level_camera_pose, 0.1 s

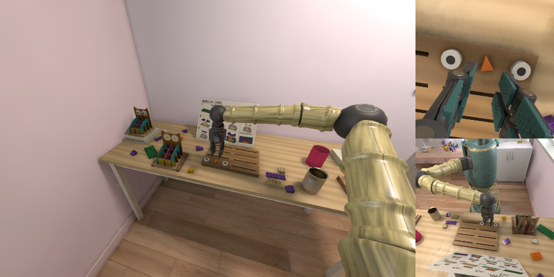R 52 487 618, 0 100 0, -91 0 41, 32. Base. Head -8 33. Camera 571, 0 54 84, 100 0 0
R513622404500600500409500541032 B500500500 E500500

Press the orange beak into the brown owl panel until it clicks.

R513625404
